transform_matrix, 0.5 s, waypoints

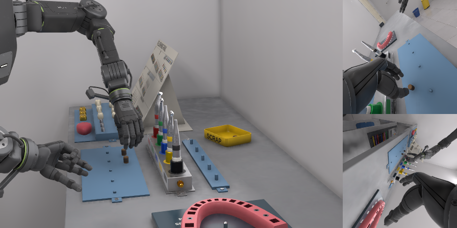R 423 -241 118, 85 15 -50, -18 98 0, 81, tips 12 -10 103, 20 89 104, 5 90 105, -8 34 55, -18 32 50. L 393 186 59, -1 0 -100, -58 81 0, 30, tips 12 -18 105, 18 -60 106, 3 -60 105, -11 -61 102, -23 -62 92. Base. Camera 807 -1239 514, -19 95 -25, 98 19 -3
right matrix: -0.497 -0.176 0.850 0.423 -0.086 0.984 0.153 -0.241 -0.863 0.003 -0.504 0.118; gripper: 0.081; thumb: 0.012 -0.010 0.103; index: 0.020 0.089 0.104; middle: 0.005 0.090 0.105; ring: -0.008 0.034 0.055; little: -0.018 0.032 0.050
left matrix: -0.815 -0.580 -0.005 0.393 -0.580 0.815 -0.003 0.186 0.006 0.000 -1.000 0.059; gripper: 0.030; thumb: 0.012 -0.018 0.105; index: 0.018 -0.060 0.106; middle: 0.003 -0.060 0.105; ring: -0.011 -0.061 0.102; little: -0.023 -0.062 0.092
base: 0.000 0.000 0.000

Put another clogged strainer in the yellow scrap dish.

right matrix: -0.497 -0.176 0.850 0.423 -0.086 0.984 0.154 -0.241 -0.863 0.003 -0.505 0.118; index: 0.020 0.090 0.104; middle: 0.005 0.089 0.105; little: -0.018 0.033 0.050
left matrix: -0.814 -0.581 -0.005 0.392 -0.581 0.814 -0.004 0.187 0.007 0.000 -1.000 0.034; gripper: 0.029; thumb: 0.012 -0.019 0.105; ring: -0.011 -0.060 0.102
